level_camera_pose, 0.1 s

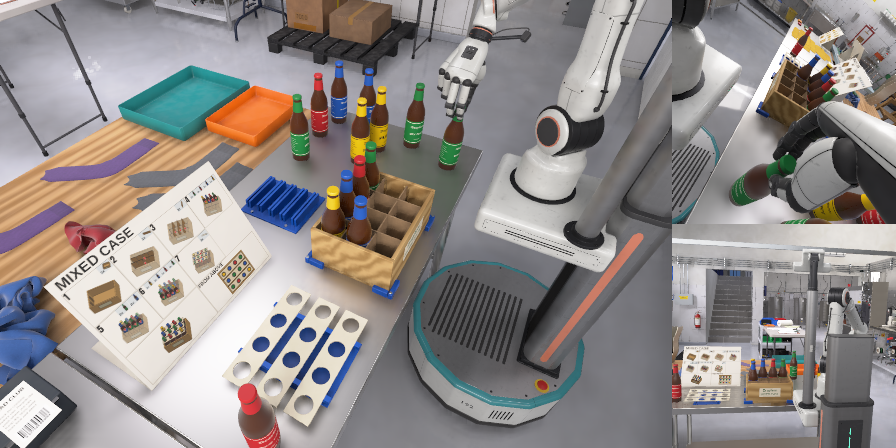R 377 649 1120, 0 100 -1, -61 0 -79, 21, tips 22 48 175, 33 90 177, 9 90 177, -14 57 89, -30 56 80. Base. Camera 859, 0 71 70, 100 0 0
R594662530500600499439500421021t500500500i500500500m500500500r500500500l500500500 B500500500

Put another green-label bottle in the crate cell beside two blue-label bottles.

R594662530500600500439500421005t502526491i498487497m499486495r500501496l500501497
